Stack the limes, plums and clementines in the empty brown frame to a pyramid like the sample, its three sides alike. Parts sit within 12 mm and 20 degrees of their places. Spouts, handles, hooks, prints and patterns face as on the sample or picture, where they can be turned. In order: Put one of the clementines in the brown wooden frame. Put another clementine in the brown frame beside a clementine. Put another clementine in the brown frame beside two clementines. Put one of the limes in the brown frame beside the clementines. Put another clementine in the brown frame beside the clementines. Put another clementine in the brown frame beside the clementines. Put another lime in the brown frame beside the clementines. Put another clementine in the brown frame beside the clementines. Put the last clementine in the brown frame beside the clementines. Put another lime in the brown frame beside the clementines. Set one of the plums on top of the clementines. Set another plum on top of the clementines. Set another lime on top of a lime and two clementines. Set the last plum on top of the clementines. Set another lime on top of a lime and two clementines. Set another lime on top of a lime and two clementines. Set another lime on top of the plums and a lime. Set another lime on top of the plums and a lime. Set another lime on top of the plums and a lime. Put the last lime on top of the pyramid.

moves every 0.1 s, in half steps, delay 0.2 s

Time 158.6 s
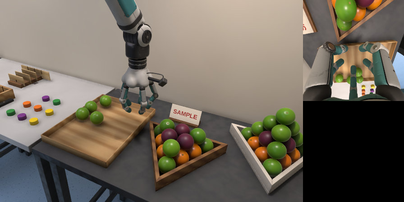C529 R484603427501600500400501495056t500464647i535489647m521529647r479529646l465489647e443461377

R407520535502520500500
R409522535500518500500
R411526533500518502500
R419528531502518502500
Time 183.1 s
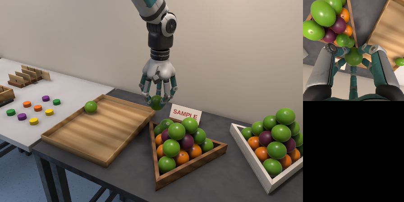C529 R511592417499600501449499586046t500469646i529491646m518525646r482525646l472491646e455460366

R529506467500494500500
R513508483
R504506492i486502494m490488494l514505494
R500502496498500498500
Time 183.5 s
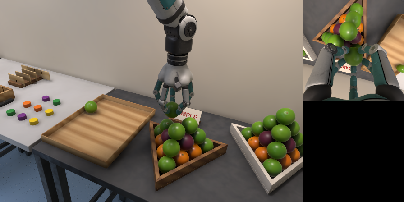C529 R520592408500600501445499583046t500469646i529491646m518525646r482525646l472491646e459462362

hold
hold
hold
hold
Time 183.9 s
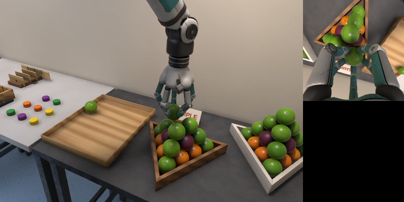C529 R520593408500600500445500583046t500469646i529491646m518525646r482525646l472491647e459462363

R500512500
R500528500
R498532498
R498524498502500500500t500509497i490502496m492491496r507490496l511504496
R498514496t500503499i496501499m497497499r502496499l504501499
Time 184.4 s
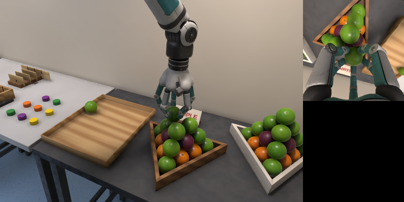C529 R520597408500600500445500583046t500469646i529491646m518525646r482525646l472491647e460465364

R500506496t500499500i501500500m501500500r500501500l500500499
R500502498l500500499
Rt500499500m500500499r500500499l500500499
Ri500500499m500501500r499500500l499500500
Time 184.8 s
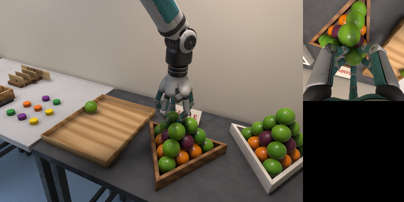C529 R520601408500600500445500583049t500467647i531490647m519526647r481526647l470490647e461467364

Rt500498500i501499500m501502500r499501500l498500500
Ri502499500r499502500
Ri501499500l499500500
Rr500501500
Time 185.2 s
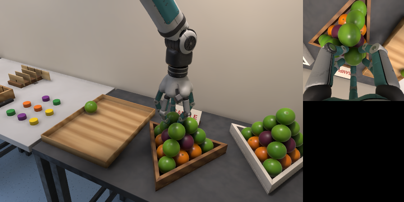C529 R520601408500600500445500583052t500465647i532490646m520527647r480527647l468490647e461467364

Rt500501499i499500500
R498496496
R498486496
R498472498t500499500i501500500m500501500r499501500l499499500
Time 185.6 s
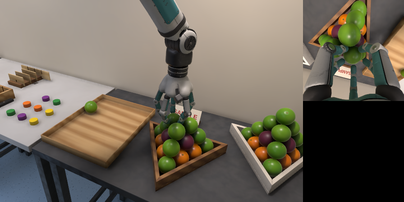C529 R520601408500600500445500583054t500465647i532489646m521528647r480528647l468490647e461467364

R488458506i502500500l497499500
R475452515t500498500m501501500
R449466532i502499500
R426484547
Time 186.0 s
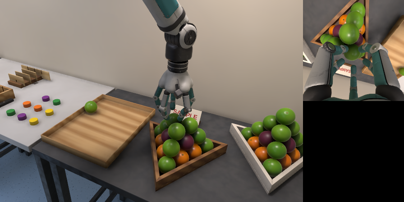C529 R519594409500600501445500583055t500464646i533489646m521529647r479529647l466489647e458461363

R412500557
R410508557
R410514557
R410516555
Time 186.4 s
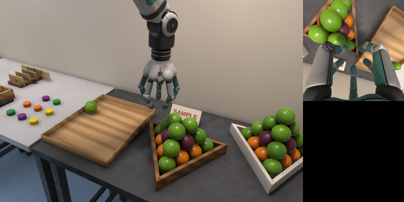C529 R503592419501600500445500583057t500463646i534489646m522529647r479529647l465489647e449457369

R410520555
R412522555
R412524555
R412522557
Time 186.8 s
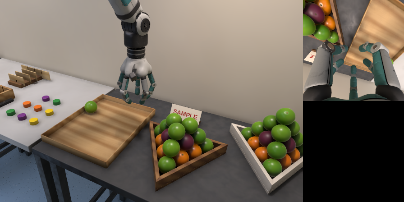C529 R483596432501600500445500583057t500463646i534489646m522529647r479529647l465489647e441459377

R412524555
R414526555
R414528555
R414528555
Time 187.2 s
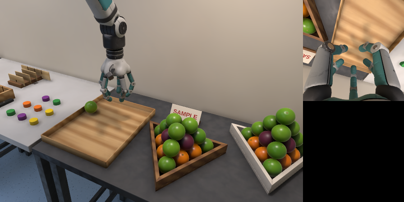C529 R464602444501600500445500583057t500463646i534489646m522529647r479529647l465489647e432463386

R414532553
R418534551
R432534543
R449530532
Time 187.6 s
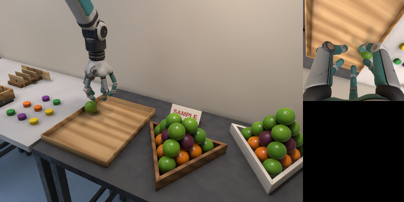C529 R446609456501600500445500583057t500463646i534489646m522529647r479529647l465489647e423470394

R471524517
R486516507
R494508500
R498500498
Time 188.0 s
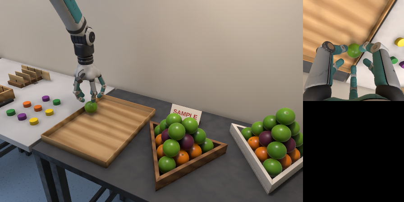C529 R436615463501600500445500583057t500463646i534489646m522529647r479529647l465489647e419476398

hold
hold
R500514498
R500532502
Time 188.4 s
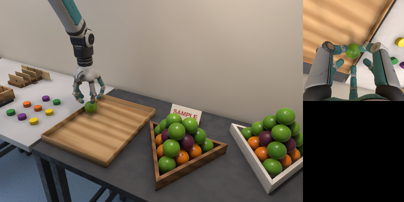C529 R436616463500600500445500583057t500463646i534489646m522529647r479529647l465489647e419476398

R500538500
R500530500t500501500i499501500m498498500r501498500l502500500
R500520496t500504500i496502500m496496500r503495500l505502500
R500510496t500508500i492503500m495493500r505493500l508503500
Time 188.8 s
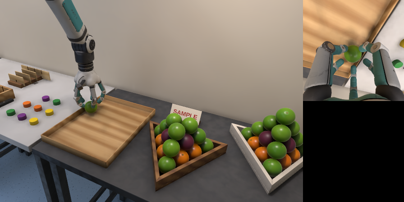C529 R436623464500600500445500583056t500463646i534489646m521529647r479529647l465489647e420482400

R500504496t500510500i490503500m494492500r506491500l510503500
Rt500499500m499498499r500500499l500500499
Rt500503498i495501498m496494497r504494497l507502497
Rt500508496i490503495m492490494r508489494l513504494
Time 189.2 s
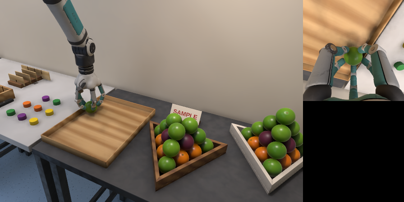C529 R436625464500600501445500583047t500468648i530491648m518525648r482526648l469490648e420483400

Rt500512495i486504492m490487492r511485492l517505492
Rm490487493r510486493l516505493
Rm491488494
Ri487504494
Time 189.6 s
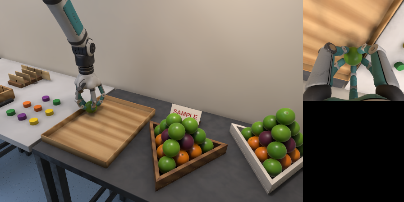C529 R436625464500600500445500583045t500468646i529491646m517524646r482524646l470490646e420483400

hold
R500498496
R500492496
R502482496
R510466492
R519454483
